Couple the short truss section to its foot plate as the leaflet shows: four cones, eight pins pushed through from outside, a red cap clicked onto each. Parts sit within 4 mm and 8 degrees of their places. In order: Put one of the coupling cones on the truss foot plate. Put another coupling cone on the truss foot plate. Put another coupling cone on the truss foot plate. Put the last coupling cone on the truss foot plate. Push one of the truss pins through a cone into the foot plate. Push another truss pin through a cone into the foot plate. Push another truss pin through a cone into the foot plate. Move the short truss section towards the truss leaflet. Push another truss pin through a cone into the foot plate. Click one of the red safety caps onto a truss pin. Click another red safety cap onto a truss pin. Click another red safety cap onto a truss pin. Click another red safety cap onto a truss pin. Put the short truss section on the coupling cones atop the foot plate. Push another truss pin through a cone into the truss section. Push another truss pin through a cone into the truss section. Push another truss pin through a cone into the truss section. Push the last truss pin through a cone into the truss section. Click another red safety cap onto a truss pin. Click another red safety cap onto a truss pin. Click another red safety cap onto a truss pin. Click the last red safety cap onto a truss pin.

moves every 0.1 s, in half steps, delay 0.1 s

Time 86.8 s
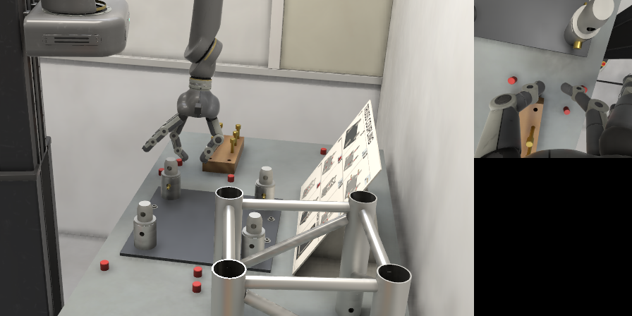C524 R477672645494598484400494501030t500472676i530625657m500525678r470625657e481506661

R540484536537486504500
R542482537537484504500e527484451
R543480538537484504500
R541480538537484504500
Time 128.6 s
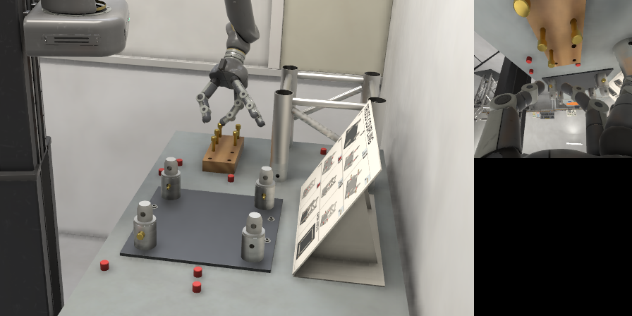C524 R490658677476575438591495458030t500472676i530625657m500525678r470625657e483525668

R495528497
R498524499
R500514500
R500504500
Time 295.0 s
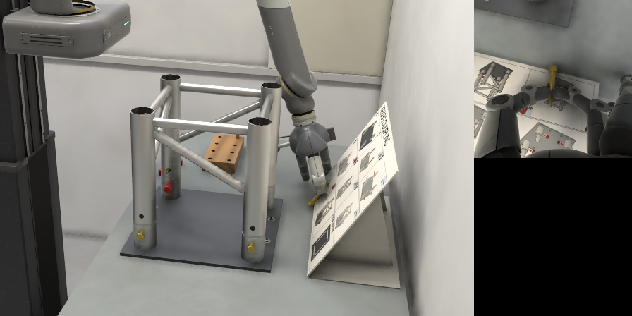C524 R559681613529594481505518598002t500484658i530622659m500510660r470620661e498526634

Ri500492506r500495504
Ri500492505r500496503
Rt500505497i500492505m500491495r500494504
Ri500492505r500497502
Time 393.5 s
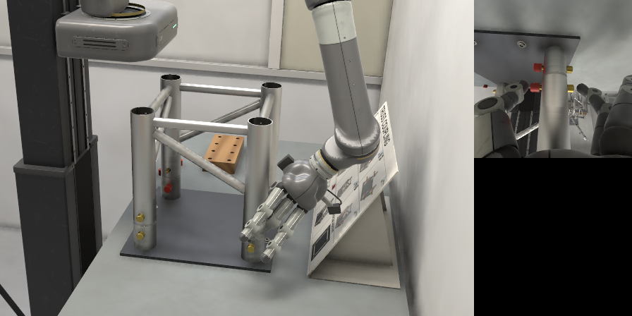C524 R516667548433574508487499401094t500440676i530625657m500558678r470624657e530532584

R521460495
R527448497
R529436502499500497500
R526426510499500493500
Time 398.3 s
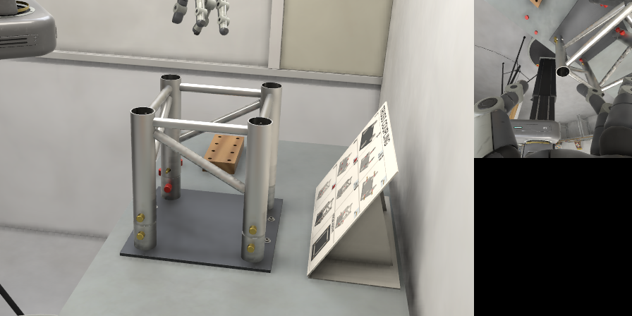C524 R472580628468593483544499410094t500440676i530625657m500558678r470624657e412462625

B454503428
R496498498 B452503424
B452503424
B453503425
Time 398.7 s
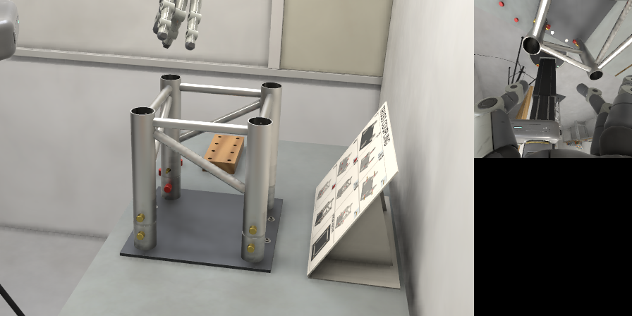C524 R459580595465593491524499403094t500440676i530625657m500558678r470624657e400462606

B455503428
R499500502 B459503435
B465502444
B471502455
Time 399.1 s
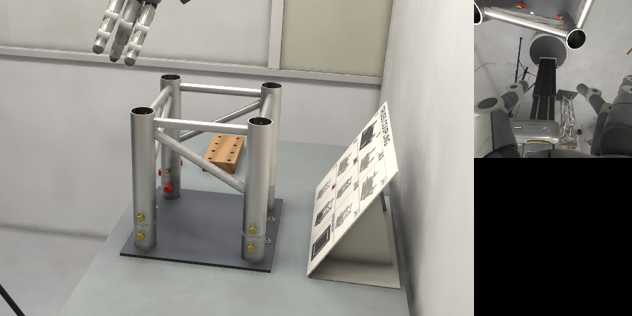C524 R442580570464593498505499400094t500440676i530625657m500558678r470624657e385462590

B478501466
R501500503 B486501480
R503500504 B494501492
hold
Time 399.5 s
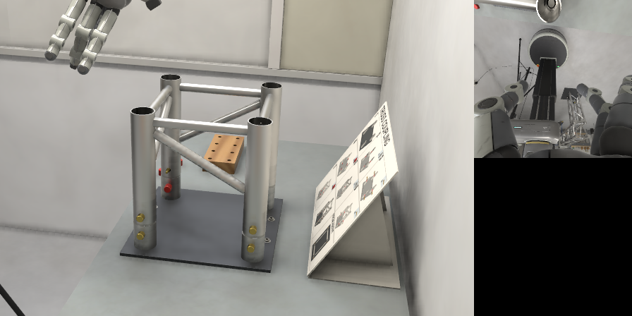C524 R428580554464593503491499400094t500440676i530625657m500558678r470624657e375462583

hold
hold
hold
hold
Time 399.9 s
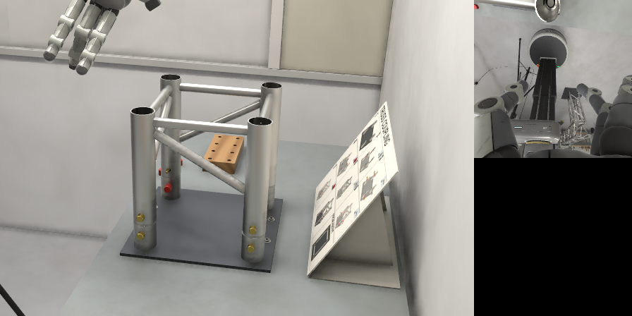C524 R428580554464593502491499400094t500440676i530625657m500558678r470624657e375462583

hold
R501512514502508501500t500504500m500496500 B500500500
R500528530506516501500t500512500m500488500
R499544547508526502500m500488500
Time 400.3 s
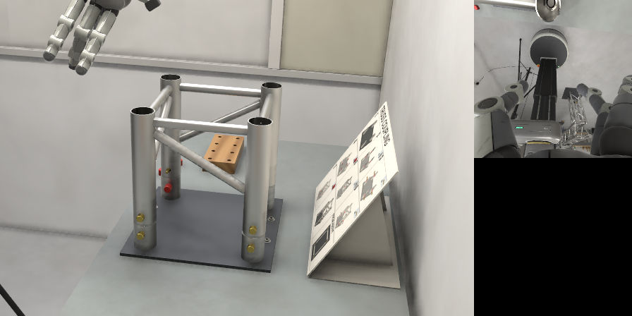C524 R428580555464593503491499400094t500440676i530625657m500558678r470624657e376462584

R499554559511532501500t500509500m500488500
R499558564512536502500t500511500m500488500
R499558564512536502500t500511500m500488500
R499558564512536502500t500512500m500488500
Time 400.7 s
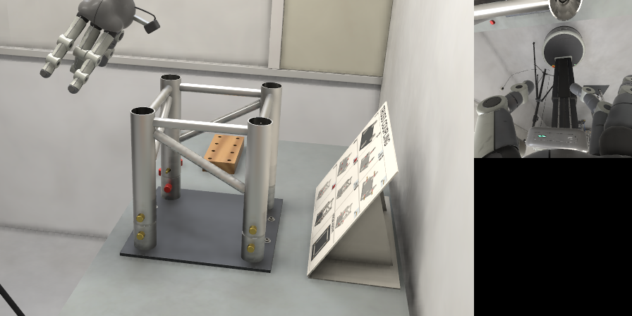C524 R428590566464592516470505405070t500451676i530625657m500544678r470624657e382466585

R500556566511538501500t500512500m500488500
R500556566511538501500t500512500m500495500
R499556564511536501500t500505500m500495500
R499556564511536504500t500505500
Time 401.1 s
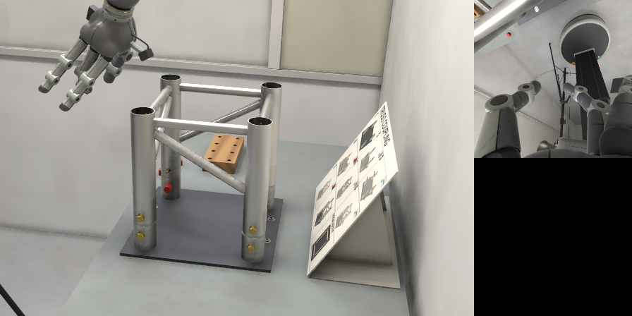C524 R428605583470588535442512420039t500466676i530625657m500529678r470624657e388471587

R500556566511538504500t500504499i500499501m500492498r500499501
R501556564510538503500t500503500i500500499m500499500r500501500
R501556564510536503500t500505498i500499501m500493498r500498502
R500556562509536505500t500501500i500501499m500502501r500500499
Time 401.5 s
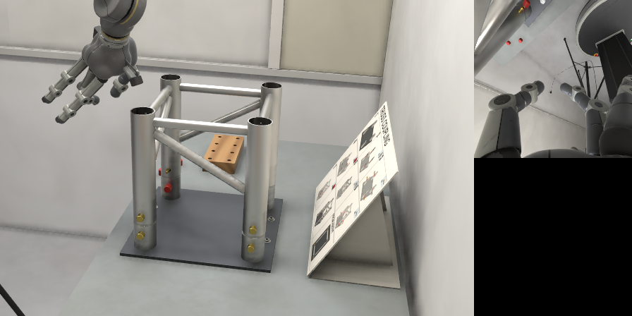C524 R428617598478584550421515440029t500471676i530624658m500524677r470624657e394477588

R502556563509538505500i500504497
R503556561509538505500i500502498r500503497
R503558561509538505500
R505558562509538505500m500501500
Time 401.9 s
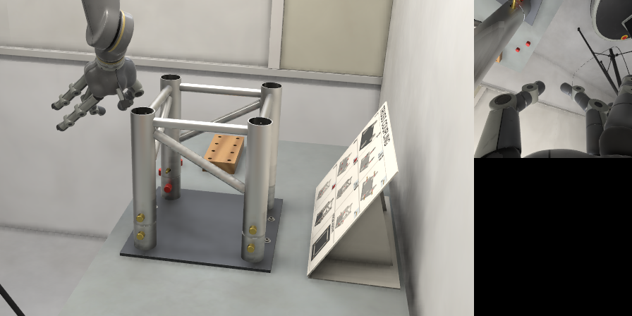C524 R429630612489580560407514465029t500472675i530624657m500525678r470620661e400485591

R507558561509536505500
R508558559508536507500
R514556558508538507500
R520556555509538505500
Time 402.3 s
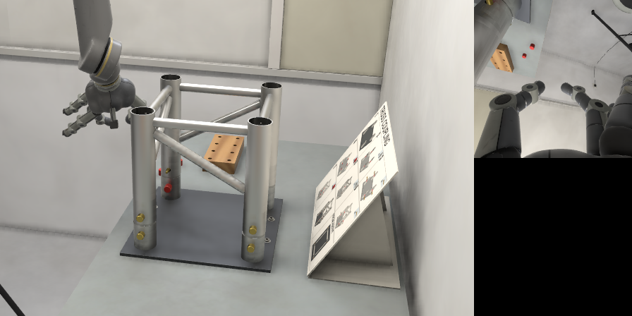C524 R430643626502575566401509493030t500472676i530624657m500526678r470623659e407496594

R525556550510536503500e523560529
R529554548510536503500e520560529
R532554545510538503500
R539554537508538502500
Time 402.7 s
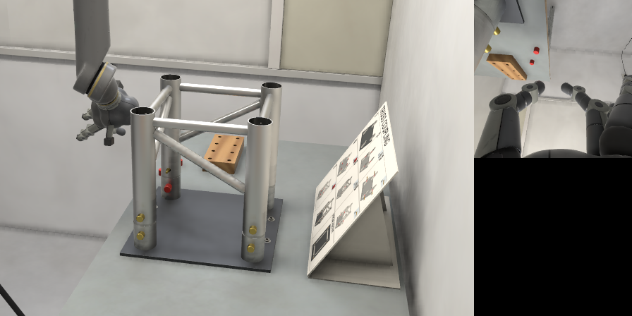C524 R436655638517571568402504520030t500472676i530624657m500526678r470623659e413509600

R543554533508538502500
R544552531511538501500
R543552530511536501500
R536552522506530501500
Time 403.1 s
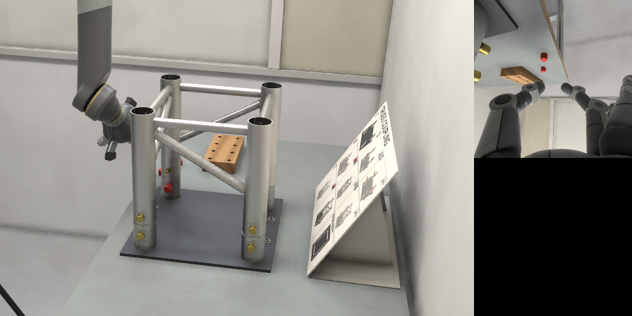C524 R444666645532567567410500544030t500472676i530624657m500526678r470623659e416523604

R525548516504522500500
R514538508
R505526503501504498500
R500512500
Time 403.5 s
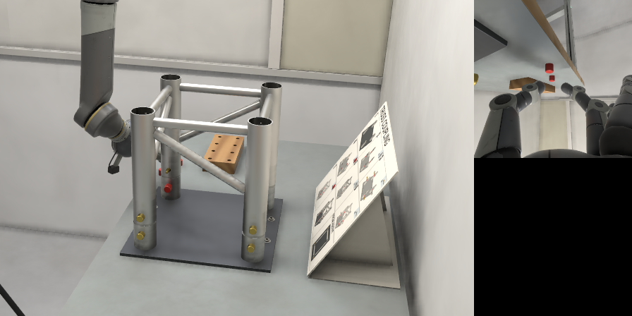C524 R451678649544564562421496561030t500472676i530624657m500526678r470623659e417535607

hold
hold
hold
hold
R505510498
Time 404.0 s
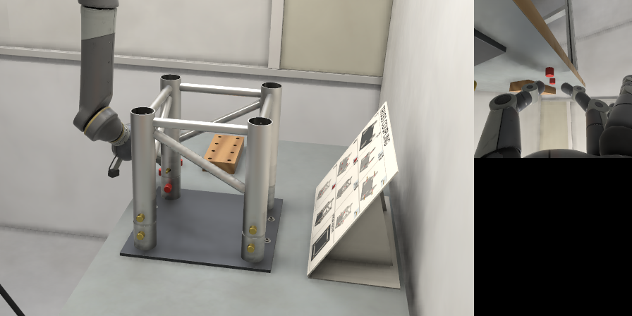C524 R451680649545564562421496561030t500472676i530624657m500526678r470623659e417537607

R509520496e501520503
R506524497
R503524499t500504500m500496500r500502498
R501518498m500495500
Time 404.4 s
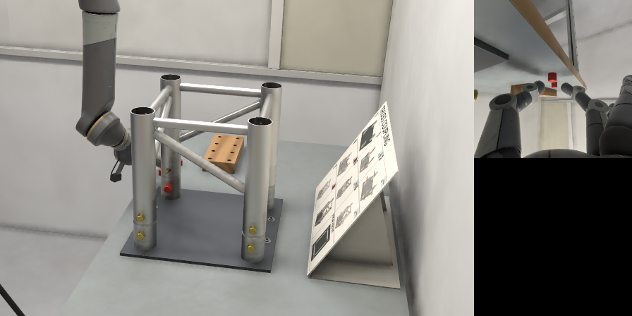C524 R452683649545564562421496561030t500472676i530624657m500526678r470623659e418540607

R501514498t500504500m500495500
Rt500504500m500495500
Rt500504500m500495500
Rt500504500m500496500
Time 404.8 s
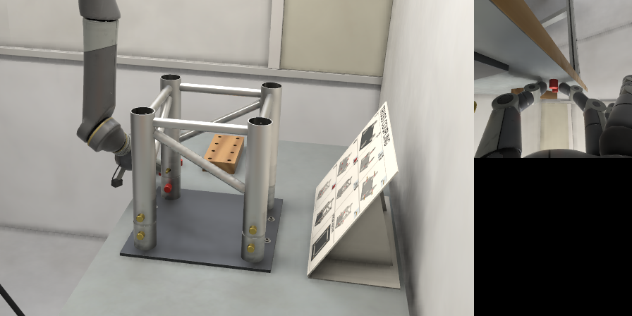C524 R453686649545564562421496561022t500476675i530624657m500521678r470622660e418543607

Rt500504500
Rt500503499i500499501m500496498r500502498
Rt500505498i500494505m500491497r500499501
R496496503t500507497i500493506m500488495r500495504
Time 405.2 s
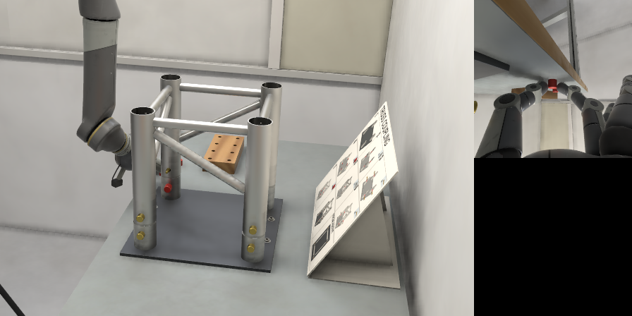C524 R453686648546564562421496561016t500478676i530624657m500517678r470621660e418543607

R496490503i500492506m500490496r500492506
Rt500506498i500492506m500492497r500491506
Rt500503499i500492506m500496499r500492506
Ri500492505m500497499r500493504
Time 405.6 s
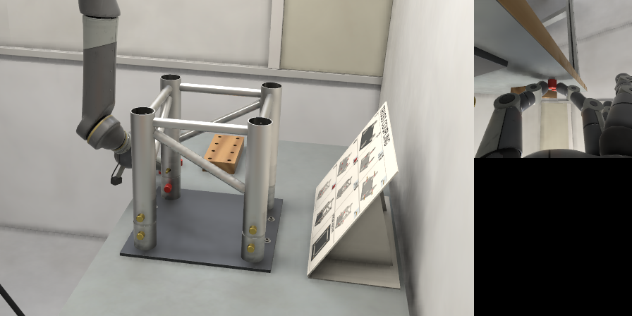C524 R452685649545564562421496561013t500479675i530615665m500516677r470613666e418542607

Ri500494504r500496502
R500496500r500500499
R500488500i500498501r500499500
R499478497
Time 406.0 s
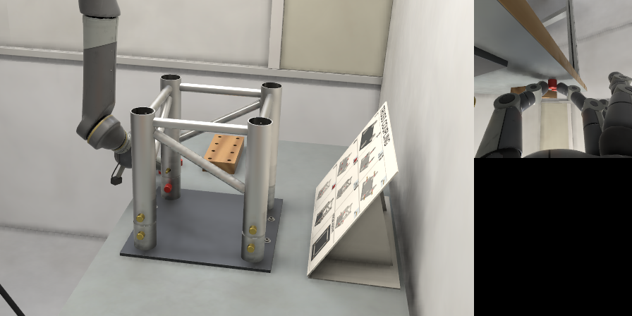C524 R453685649545564562421496561014t500479675i530608670m500517678r470607670e418541607

R497470494503504504500
R493468487509510509500i500501499m500495499r500501500
R488476480514516517500
R486486472518520521500m500495498
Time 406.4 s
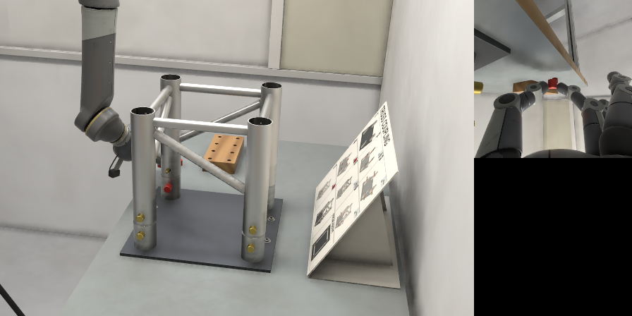C524 R452679647545564562424492564014t500479675i530606670m500517678r470607670e418536605

R484492471520520522500i500499501m500493497r500498501e510498457
R484490471521522521500t500504499i500496503m500492497r500495503
R482490470520522522500t500505498i500493504m500492497r500494503
R482490470520522522500t500506498i500493504m500491497r500493504
